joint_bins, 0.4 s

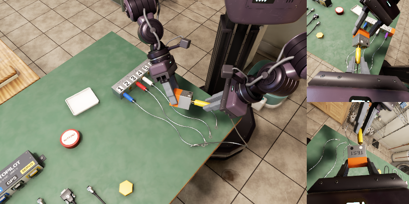R joints 86 113 -96 139 -40 1 -150, 399 -299 171, 57 38 -73, 82 -22 53, 50. L joints 91 5 -90 81 -57 19 -113, 435 -201 186, -19 -57 -80, -96 27 3, 14. Torso joints 772. Camera 809 -318 757, -55 -7 -83, -6 100 -4

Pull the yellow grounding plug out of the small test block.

129 96 155 104 73 163 171 92 127 149 125 174 153 74 122 1 128
